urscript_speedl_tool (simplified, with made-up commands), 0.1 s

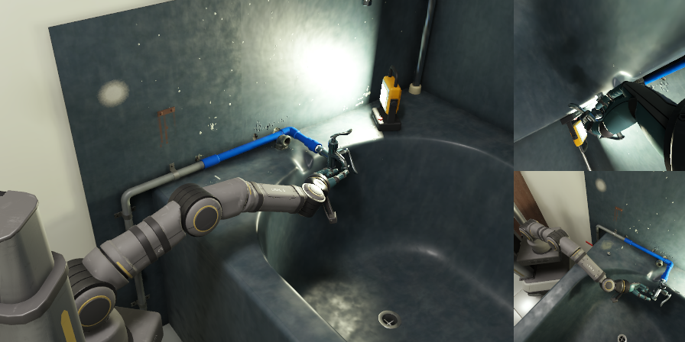R 223 872 1210, 81 -2 58, -53 41 74, 17, tips 13 19 104, 13 60 106, 5 37 62. Camera 1442, 0 58 81, 100 0 0

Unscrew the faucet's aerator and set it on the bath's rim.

speedl(in_tool([-0.004, 0.003, 0.018, -0.07, 0.05, 0.02]), a=5)
rq_move(201)
set_thumb([0.000, 0.000, 0.000])
set_index([0.000, 0.000, 0.000])
set_middle([0.000, 0.000, 0.000])
